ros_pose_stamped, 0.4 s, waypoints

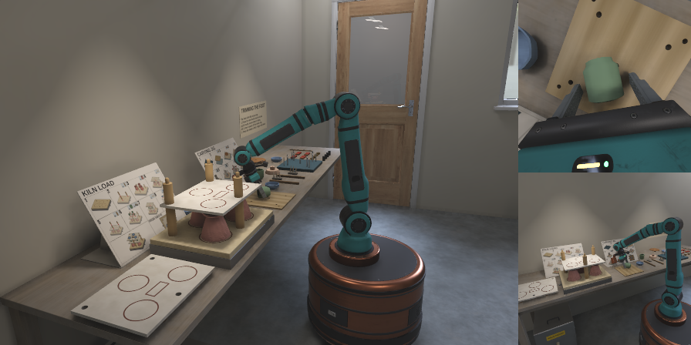R 542 -23 35, -40 -10 -91, -26 97 0, 84. Base. Camera 533 1759 648, 1 -96 -27, -100 0 -3
pose: {position: {x: 0.5422, y: -0.0233, z: 0.0349}, orientation: {x: 0.126, y: -0.970, z: 0.027, w: 0.207}}
gripper: {position: 0.0844}
base: {forward: 0.0000, left: 0.0000, turn_left: 0.000}

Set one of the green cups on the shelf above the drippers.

pose: {position: {x: 0.5418, y: -0.0235, z: 0.0349}, orientation: {x: 0.126, y: -0.970, z: 0.026, w: 0.205}}
gripper: {position: 0.0381}
